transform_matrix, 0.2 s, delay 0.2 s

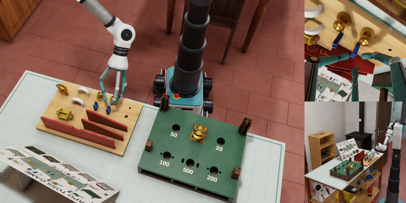R 444 -365 91, 67 -16 -73, 23 97 0, 34, tips 0 -23 200, 20 12 199, -20 11 199. Base. Camera 1144 -161 1241, -53 -2 -85, -7 100 2
matrix: -0.708 0.234 0.666 0.444 0.174 0.972 -0.157 -0.365 -0.684 0.005 -0.729 0.091; gripper: 0.034; thumb: 0.000 -0.023 0.200; index: 0.020 0.012 0.199; middle: -0.020 0.011 0.199
base: 0.000 0.000 0.000

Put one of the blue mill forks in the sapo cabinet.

matrix: -0.710 0.233 0.664 0.445 0.174 0.973 -0.155 -0.364 -0.682 0.006 -0.731 0.084; thumb: 0.000 -0.023 0.199
